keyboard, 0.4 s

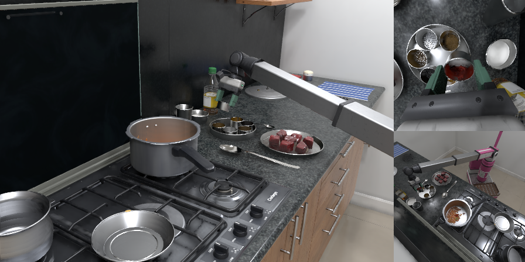R 136 500 1580, -31 92 -26, -83 -12 55, 57. Camera 622, 1 38 93, 100 -3 0

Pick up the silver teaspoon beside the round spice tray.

> a5 f48 s5 i10 e14 l17 x7
